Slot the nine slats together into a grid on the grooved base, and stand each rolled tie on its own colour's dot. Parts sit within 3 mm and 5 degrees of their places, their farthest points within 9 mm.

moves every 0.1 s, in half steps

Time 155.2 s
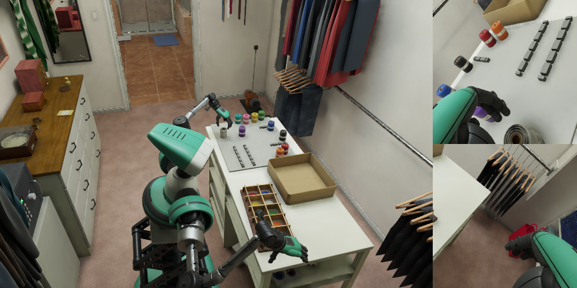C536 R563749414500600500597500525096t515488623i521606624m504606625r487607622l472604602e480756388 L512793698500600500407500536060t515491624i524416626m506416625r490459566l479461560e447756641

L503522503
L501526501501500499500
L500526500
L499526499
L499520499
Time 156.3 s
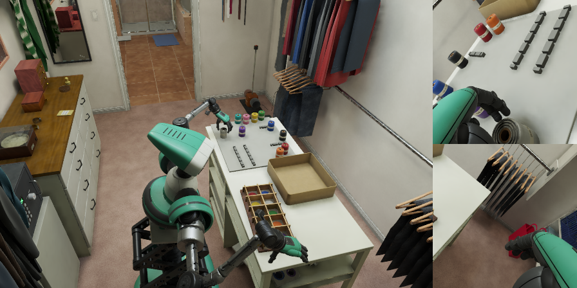C536 R563749414500600500597500525096t515488623i521606624m504606625r487607622l472604602e480756388 L513801699501600500407501536060t515491624i524416626m506416625r490459566l479461560e446757641

Lt500491500i500508500m500509500
Lt500498500i500501500m500501500
Lt500495500i500502500m500502500r500500498l500500498
Lt500499500i500503500m500503500r500501500l501500500
Lt500496500i500505500m500505500
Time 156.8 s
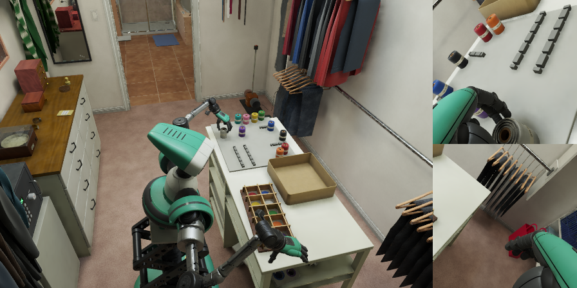C536 R563749414500600500597500525096t515488623i521606624m504606625r487607622l472604602e480756388 L513801699501600500407501536047t515484625i524422626m506422626r490460565l479461559e446757641

Lt500496500i500505500m500505500l500500501
Lt500496500i500504500m500504500
Lt500496499m500503499r500499499l500500499
Lt500496499i499503499m500503499r500499498l500500498
Lt500496499m500503499r500500497l500500497
L500496500r500500497
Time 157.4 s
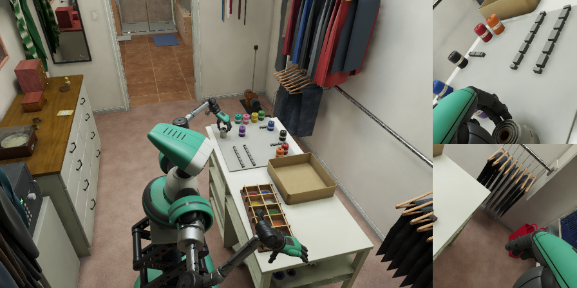C536 R563749414500600500597500525096t515488623i521606624m504606625r487607622l472604602e480756388 L513801699501600500407500536037t515480624i523427625m506427625r491460563l479461557e446757641

L500492500t500497500i500501500l500499498
L500478500r499499498
L502462496l500499499
L507440478t500497500i500502500m500502500
L517428456500498500500
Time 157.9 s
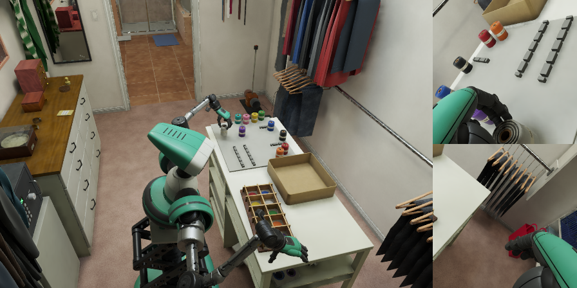C536 R563749415500600500597500525096t515488623i521606624m504606625r487607622l472604602e480756388 L514792696501600501407500536036t515478624i523428625m506428625r490459561l478460555e445756641

L527436428500496500500t500498500
L534454406499496501500m500502500
L537474394497496500500t500499500r500500501l501501501
L540484392499496499500
L540490389499494499500r500500502l501501501
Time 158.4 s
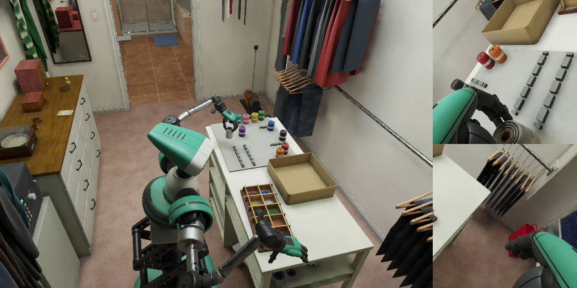C536 R563749414500600500597500525096t515488623i521606624m504606625r487607622l472604602e480756388 L523783671501600501405500532035t515479624i523429625m506429625r490459562l479460556e432754640

L540494389l500500501
L540498389497496500500t500499500l500500501
L540500392499494499500r500500501l500500501
L540500392500494500500
L540498392500494500500r500500501
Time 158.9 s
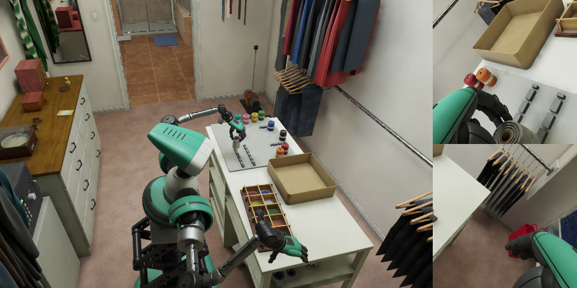C536 R563749414500600500597500525096t515488623i521606624m504606625r487607622l472604602e480756388 L533783643500600501404500527035t515479625i523429625m506429625r490459564l478460558e429753639

L540498389499494499500l501500501
L539498390499494499500
L539498390497494500500
L540500392499494501500
L541498390500494500500e566508508
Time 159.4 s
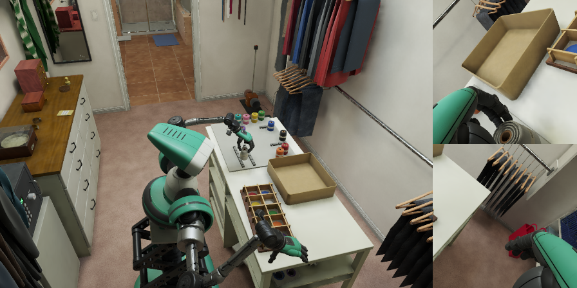C536 R563749414500600500597500525096t515488623i521606624m504606625r487607622l472604602e480756388 L544783614500600500402500522035t515479625i523429625m506429625r490459564l479461558e439755641

L541498390e572504503
L539496390499494499500e577502499
L539500390
L540500392500494500500
L540498392500494500500r500500501
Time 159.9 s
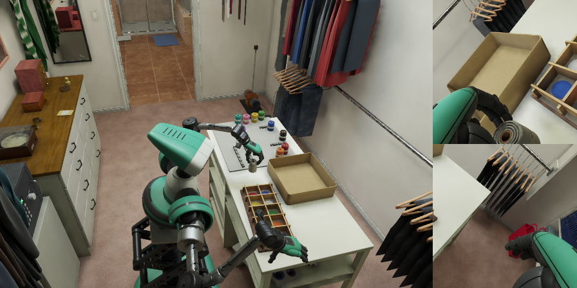C536 R563749414500600500597500525096t515488623i521606624m504606625r487607622l472604602e480756388 L554782586500600500401500517035t515479625i523429625m506429625r490459564l479461558e461756640

L539500390500494500500
L539500390499496499500e599494460
L539500390499496499500
L538498393500494497500
L538504396
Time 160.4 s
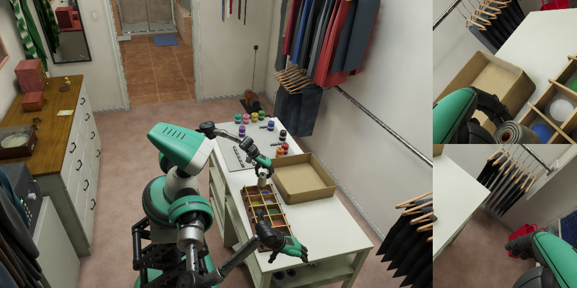C536 R563749414500600500597500525096t515488623i521606624m504606625r487607622l472604602e479755388 L564783558501600500401501512035t515479625i523429625m506429625r490459565l479461559e487756629

L537504403500496500500
L530504420e563490444
L522504437
L514506455
L510508469
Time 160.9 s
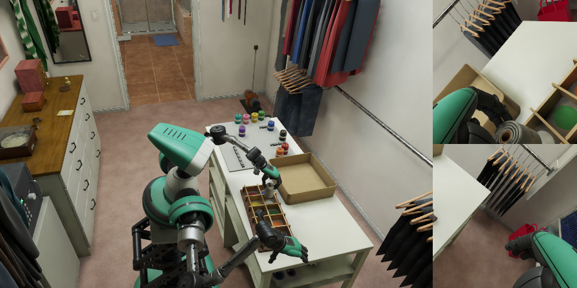C536 R563749414500600500597500525096t515488623i521606624m504606625r487607622l472604602e480756388 L571784540500600500401500511035t515479625i523429625m506429625r490459565l479461559e502755616

L507512483499498499500
L503512492
L500510497
L500508500
L499506501
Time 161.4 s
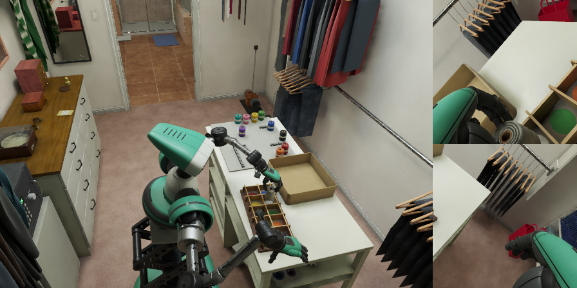C536 R563749414500600500597500525096t515488623i521606624m504606625r487607622l472604602e480756388 L572787538501600500401501510035t515479625i523429625m506429625r490459565l479461559e504756614

hold
hold
hold
hold
L501504499504500499500
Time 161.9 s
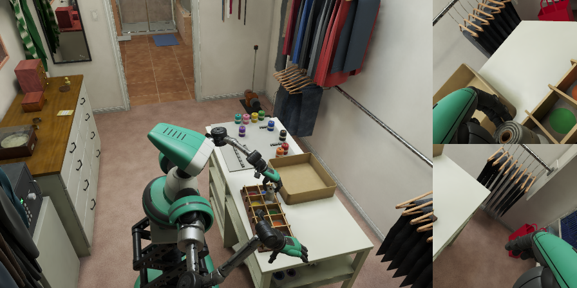C536 R563749414500600500597500525096t515488623i521606624m504606625r487607622l472604602e480756388 L572787538501600500401501510035t515479625i523429625m506429625r490459565l479461559e504756614

L501510499506500497500
L501520499506500497500
L500528500
L499534499
L500534500
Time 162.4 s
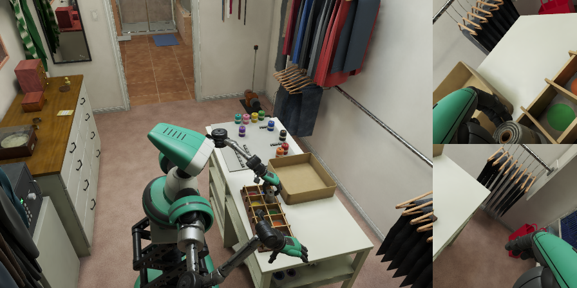C536 R563749414500600500597500525096t515488623i521606624m504606625r487607622l472604602e480756388 L572794538502600503401502510035t515479625i523429625m506429625r490459565l479461559e504758613

L499530501
L499524501
L500516500
L500510500
hold
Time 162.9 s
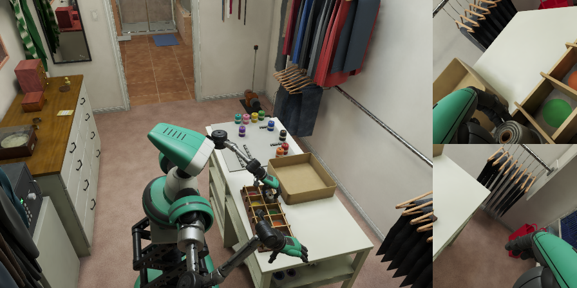C536 R563749414500600500597500525096t515488623i521606624m504606625r487607622l472604602e480756388 L572799538502600503401502510035t515479625i523429625m506429625r490459565l479461559e504761614

hold
hold
Lt500500499i500499500m500499500
Lt500505500i500494501m500494500
Lt500509500i500489500m500489500l500500501
Lt500510500i500489500m500489500r500500501
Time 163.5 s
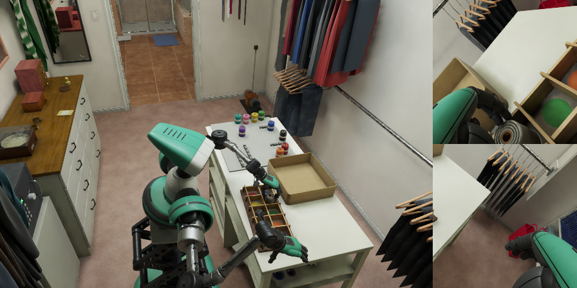C536 R563749414500600500597500525096t515488623i521606624m504606625r487607622l472604602e480756388 L572799538502600503401502510050t515485624i523421626m506421625r490459565l479461559e504761614

hold
hold
hold
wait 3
L500480500e500484500
L500462506
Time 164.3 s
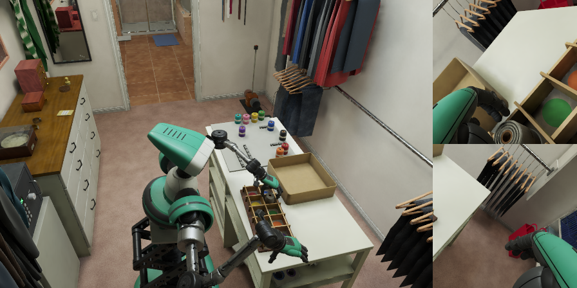C536 R563749414500600500597500525096t515488623i521606624m504606625r487607622l472604602e480756388 L572798538502600503401501510059t515490624i523416625m506416625r490459566l479461560e504760614

L495454534500494500500
L489460569500486500500
L483468598500478500500
L481482611500476500500e440492559
L482490615500472500500e436494555
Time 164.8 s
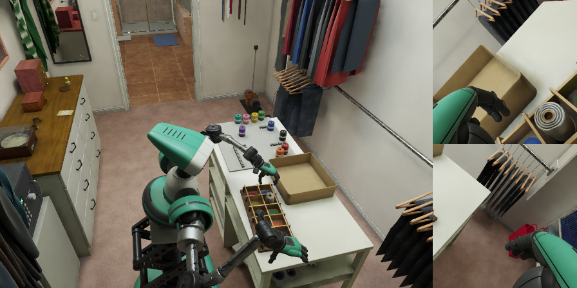C536 R563749414500600500597500525096t515488623i521606624m504606625r487607622l472604602e480756388 L569789556502600503400502497059t515490624i523416625m506416625r490459566l479461560e494757624

L482494615499472501500e435496550
L482496615499470501500e434498543
L481502614500468500500e437500538
L482496615500466500500
L481500617501466501500
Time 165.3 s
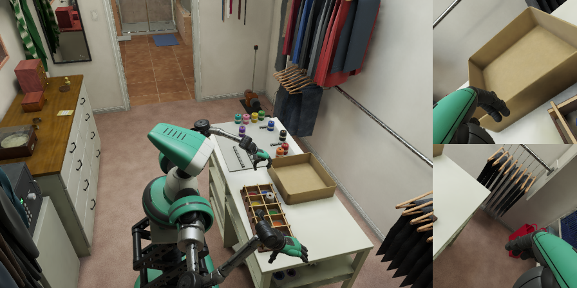C536 R563749414500600500597500525096t515488623i521606624m504606625r487607622l472604602e480756388 L564789586501600502405502470059t515490624i523416625m506416625r490459566l479461560e477757635

L482498615501464501500
L482500615500464500500
L482500615499462501500
L482500615500462500500e457494512
L482500615500462500500e464492508
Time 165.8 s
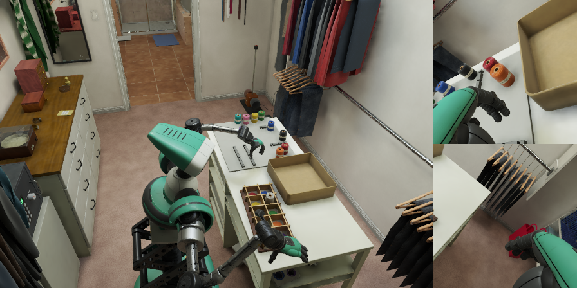C536 R563749414500600500597500525096t515488623i521606624m504606625r487607622l472604602e480756388 L560789616500600501420501440059t515490624i523416625m506416625r490459566l479461560e464757639

L482498615500462500500e464494508
L481500614500464500500
L481500614500464500500
L482500615500464500500
L482500615500464500500
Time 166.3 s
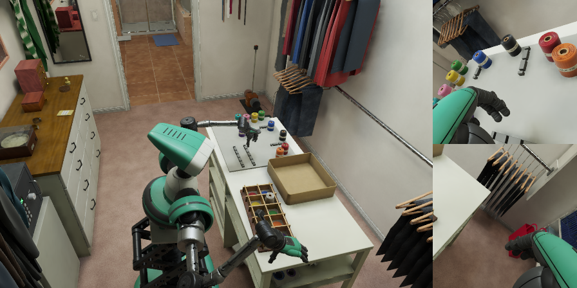C536 R563749414500600500597500525096t515488623i521606624m504606625r487607622l472604602e480756388 L555788646500600500444500417059t515490624i523416625m506416625r490459566l479461560e457756641

L481500617501466499500
L482500615501466499500
L482500615501468499500
L482500612500470500500e517492498
L481502614500472500500
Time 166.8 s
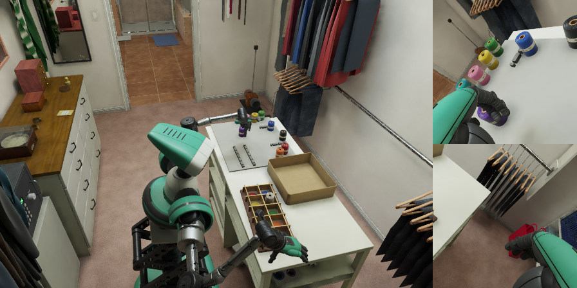C536 R563749414500600500597500525096t515488623i521606624m504606625r487607622l472604602e480756388 L550789676500600499470499405059t515490624i523416625m506416625r490459566l479461560e459756640

L482502612501474499500
L484506603503478500500
L488508589503482500500
L492514560501488499500
L497516535501494499500
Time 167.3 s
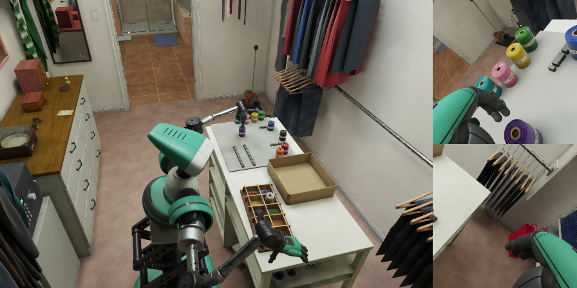C536 R563749415500600500597500525096t515488623i521606624m504606625r487607622l472604602e480756388 L546791700500600499488499401059t515490624i523416625m506416625r490459566l479461560e467756639

L499512514
hold
hold
L500498500
L500500500
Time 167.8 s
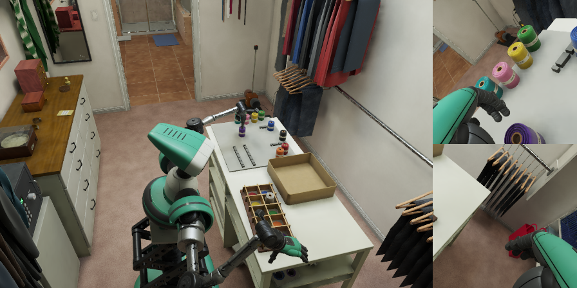C536 R563749414500600500597500525096t515488623i521606624m504606625r487607622l472604602e480756388 L546793702501600500489500401059t515490624i523416625m506416625r490459566l479461560e467756638

L501506501500498500500
L500512503
L500520503
L500526503503500500500
L500528500
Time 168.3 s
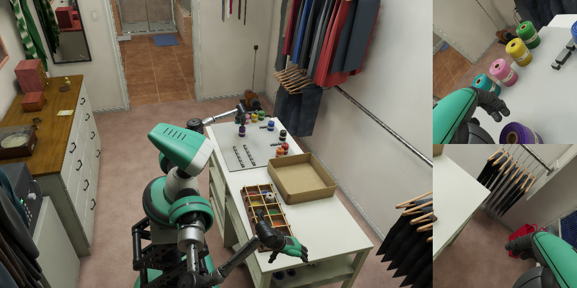C536 R563749414500600500597500525096t515488623i521606624m504606625r487607622l472604602e480756388 L546797703500600501490501401059t515490624i523416625m506416625r490459566l479461560e467758638

L500526500500500500500
L500518500
L500512500
hold
hold
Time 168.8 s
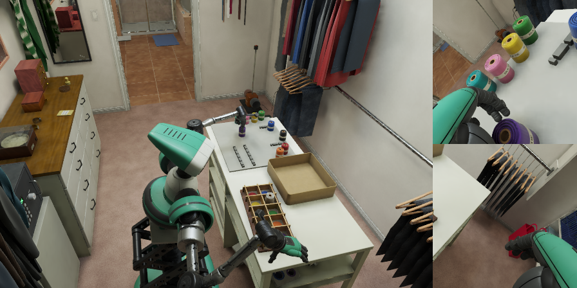C536 R563749414500600500597500525096t515488623i521606624m504606625r487607622l472604602e480756388 L546801703500600500490500400059t515490624i523416625m506416625r490459566l479461560e467759638

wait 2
L500500500t500496500i500503500m500503500
Lt500494500i500508500m500509500
Lt500494500i500510500m500510500
Lt500495500i500505500m500505500
Lt500496500i500504500m500503500
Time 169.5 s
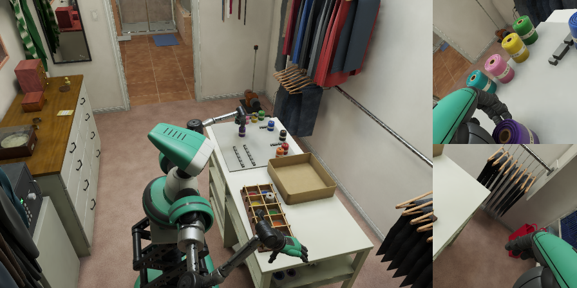C536 R563749414500600500597500525096t515488623i521606624m504606625r487607622l472604602e480756388 L546801703500600500490500400044t515484624i523425625m506425626r490459566l479461560e467759638

Lt500496500
Lt500496500
Li500502500m500503499r500500499l500500499
Lt500496500i500503500m500504499r500500497l500500498
L500498500l500500497
L500492500t500496500i500503500m500503500r500500497
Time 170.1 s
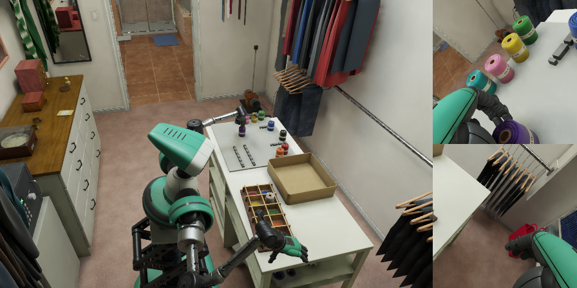C536 R563749414500600500597500525096t515488623i521606624m504606625r487607622l472604602e480756388 L546801703500600500490500400037t515481625i523429626m506428625r490459563l478460557e467759638

L499478499m500503500l501500498
L500460497500502500500
L501434486500508500500i500502499m500503499
L505416469500514500500l500500501e487472504
L509414435500520500500m500502500r500500501
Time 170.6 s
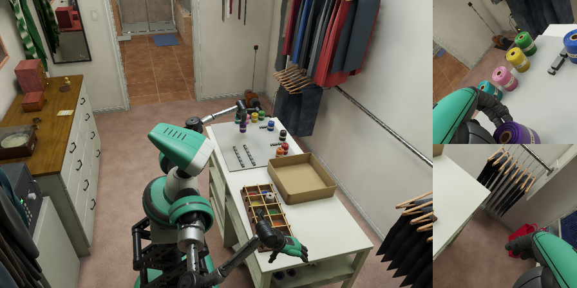C536 R563749415500600500597500525096t515488623i521606624m504606625r487607622l472604602e480756388 L547786699501600500483500401035t515480625i524430625m506430625r490459562l479460556e466755639

L514428404500524500500i500501500
L518450385500526500500r500500502l500500501
L519468378499528501500t500498499
L520484372499532501500
L520492369499532501500l501500501
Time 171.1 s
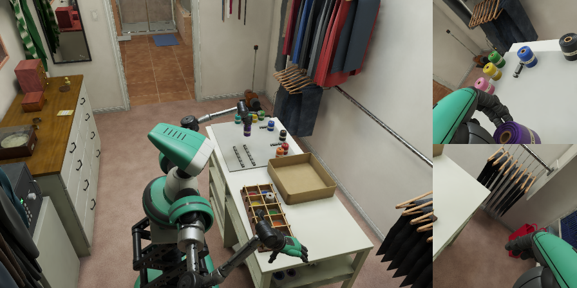C536 R563749414500600500597500525096t515488623i521606624m504606625r487607622l472604602e480756388 L552776668501600501459501409035t515480624i524431625m506430626r490459564l478461558e459754640

L520498369497534500500t500498500e493496501
L520500369497536500500
L520500369499536501500
L520502367499538501500
L521500368497538500500r500500501
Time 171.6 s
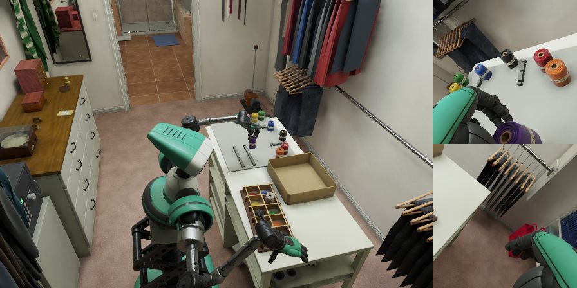C536 R563749414500600500597500525096t515488623i521606624m504606625r487607622l472604602e480756388 L557776635501600501432501426034t515480624i524431625m506430626r490459564l479461558e460754640

L520500369497538500500e527498494
L521500371499540501500e537494491
L520500369499540501500e543494488
L518498371499540501500
L520500372500540500500
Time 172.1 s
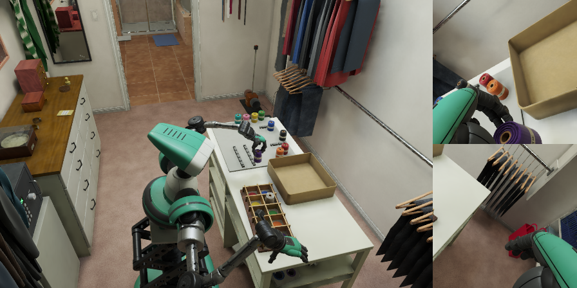C536 R563749414500600500597500525096t515488623i521606624m504606625r487607622l472604602e480756388 L562776601500600501411500454034t515480624i524431625m506430626r490459565l479461558e470753637

L520498372499540499500
L518500371497540500500e558494472
L518498371497540500500
L520498372500540500500
L520500372500540500500
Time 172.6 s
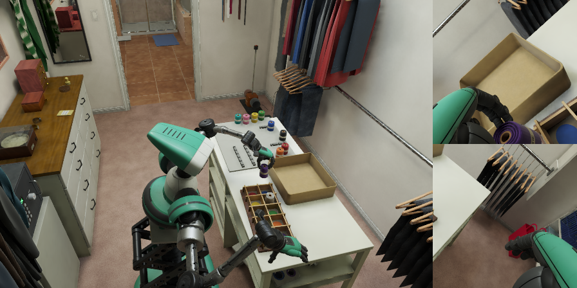C536 R563749414500600500597500525096t515488623i521606624m504606625r487607622l472604602e480756388 L567776568500600501401500489034t515480624i524431625m506430626r490459565l479461558e487752629

L520500372499538499500
L520498372499538499500e566492441
L520498372499536499500e563490435
L520498372499536499500e561492430
L520498372499534499500e557498425
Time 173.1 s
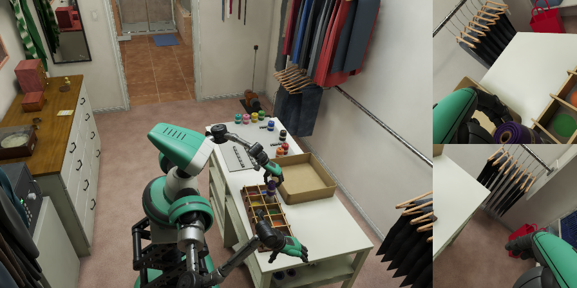C536 R563749414500600500597500525096t515488623i521606624m504606625r487607622l472604602e480756388 L572776534500600500402500522034t515480624i524431625m506430626r490459565l479461558e504751613

L520500372500532500500e554496417
L520500372499532499500e549496411
L520502372499530499500e542498406
L520506375499528499500e535498404
L518512382499526499500
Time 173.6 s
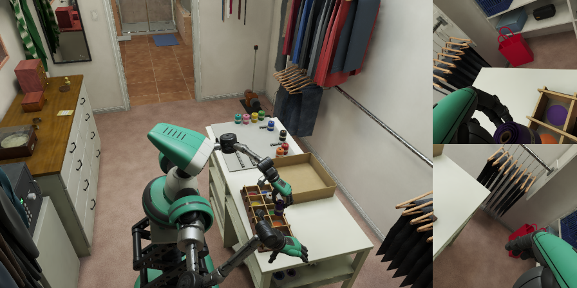C536 R563749414500600500597500525096t515488623i521606624m504606625r487607622l472604602e480756388 L577777501500600500412500548034t515480624i524431625m506430626r490459565l479461558e516750589

L517518396499522499500
L514522420499516499500e511496434
L510526442499510499500e502488458
L506524468499506499500e501488475
L504522483499504499500e501494489
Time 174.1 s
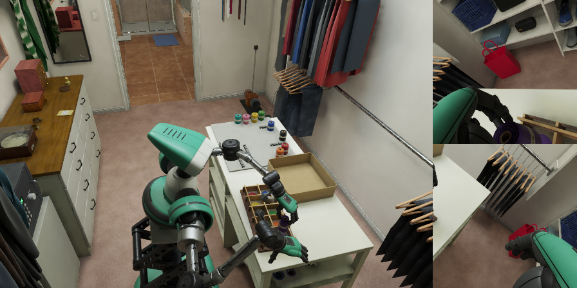C536 R563749414500600500597500525096t515488623i521606624m504606625r487607622l472604602e480756388 L580783484500600500418500558034t515480624i524431625m506430626r490459565l479461558e519749573

L503520495e499496501
L501516499499502499500e500496503
L501512501
L500510500
hold
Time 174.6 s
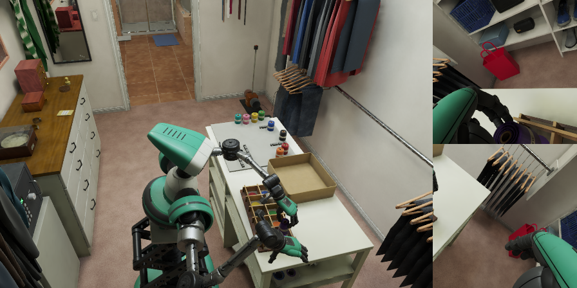C536 R563749414500600500597500525096t515488623i521606624m504606625r487607622l472604602e480756388 L580787484501600500419501559034t515480624i524431625m506430626r490459565l479461558e519748573

hold
hold
hold
hold
hold
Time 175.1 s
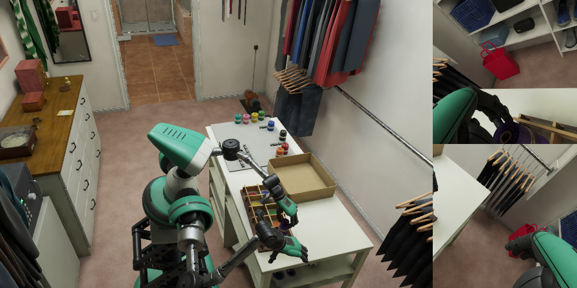C536 R563749414500600500597500525096t515488623i521606624m504606625r487607622l472604602e480756388 L580787484501600500419501559034t515480624i524431625m506430626r490459565l479461558e519748573

hold
hold
L499504501503500497500
L499510501503500495500
L497520500
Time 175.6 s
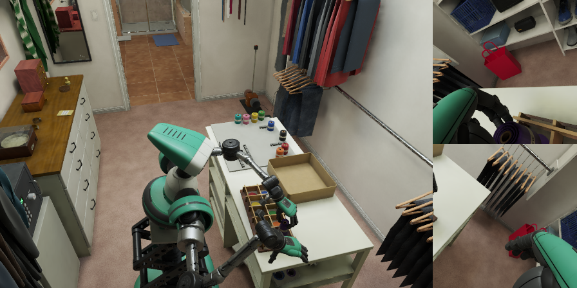C536 R563749414500600500597500525096t515488623i521606624m504606625r487607622l472604602e480756388 L580789484503600501419502559034t515480624i524431625m506430626r490459565l479461558e519749573

L499528499
L500534500501500499500
L500534500
L497530500
L497524500
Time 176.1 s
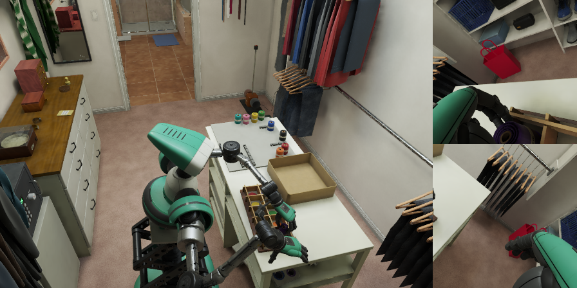C536 R563749414500600500597500525096t515488623i521606624m504606625r487607622l472604602e480756388 L580797484504600502419502559034t515480624i524431625m506430626r490459565l479461558e519752573

L499516501
L500510500
L500504500
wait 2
Lt500499500i500499500m500500499
Lt500504500i500494501m500494500l500500501
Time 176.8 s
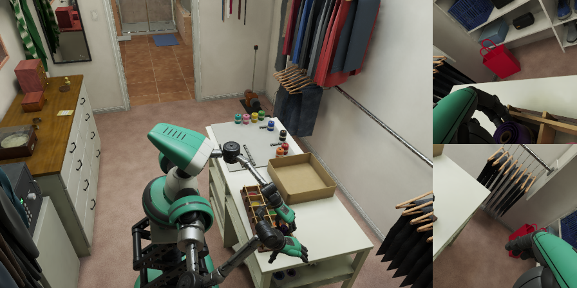C536 R563749414500600500597500525096t515488623i521606624m504606625r487607622l472604602e480756388 L580799484504600502419502559035t515480624i524430625m506429625r490459565l479461558e519754574

Lt500509500i500488500m500488500r500500501
Lt500510500i500487500m500488500
hold
hold
hold
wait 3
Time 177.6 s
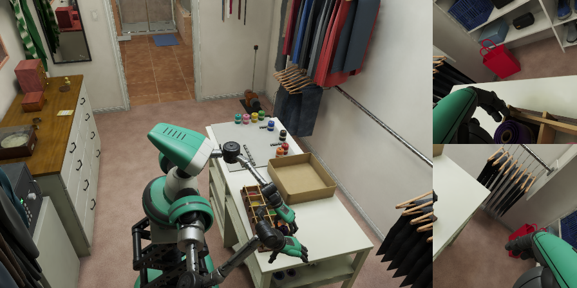C536 R563749414500600500597500525096t515488623i521606624m504606625r487607622l472604602e480756388 L580799484504600502419502559059t515490624i524416625m506416625r490459566l479461559e519754574

L500480500e499484501
L500460500
L500438500
L497430500
L500436500e495460497
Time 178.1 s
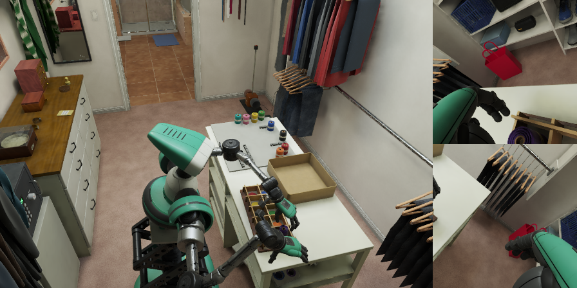C536 R563749414500600500597500525096t515488623i521606624m504606625r487607622l472604602e480756388 L580788484504600502419502559059t515490624i524416625m506416625r490459566l479461559e519748573

L500454500e495456494
L501474501e494470500
L500492500
hold
hold
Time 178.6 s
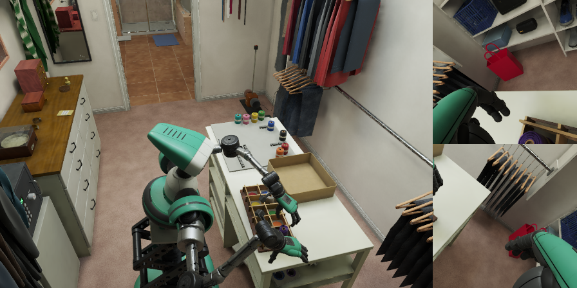C536 R563749414500600500597500525096t515488623i521606624m504606625r487607622l472604602e480756388 L580782484504600502419502559059t515490624i524416625m506416625r490459566l479461559e518742572

hold
B500506497
B500516492
L498498504 B500529486
B500540481
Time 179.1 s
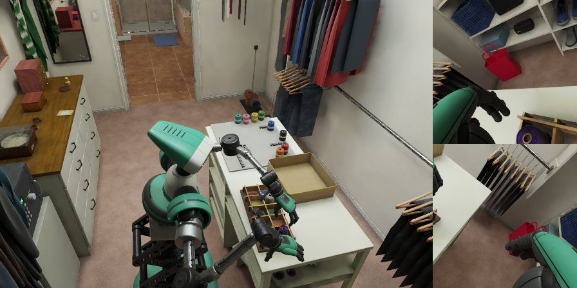C536 R559749418500600501597500522096t515488623i521606624m504606625r487607622l472604602e476756392 L578783487504600502421502561059t515490624i524416625m506416625r490459566l479461559e518742576

B500550477
B500558473
B501564470
B501567467
B501569467
